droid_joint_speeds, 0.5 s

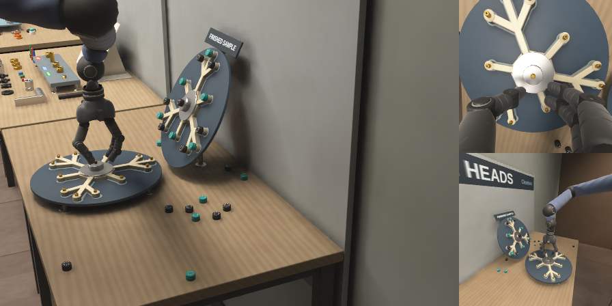R joints 69 70 -95 119 -72 -18 159, 537 -441 105, 0 0 -100, 93 -38 0, 37, tips 0 -29 177, 15 32 178, -15 28 178. Torso joints 898. Base. Camera -593 -1781 822, 73 56 -39, 60 -80 -2

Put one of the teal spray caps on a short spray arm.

[-0.08, 0.31, 0.08, -0.28, 0.15, 0.16, -0.70, 0.81, 0.000, -0.006, 0.003, 0.000, -0.002, 0.001, 0.000, 0.002, 0.001, 0.000, 0.000, 0.000, 0.002]
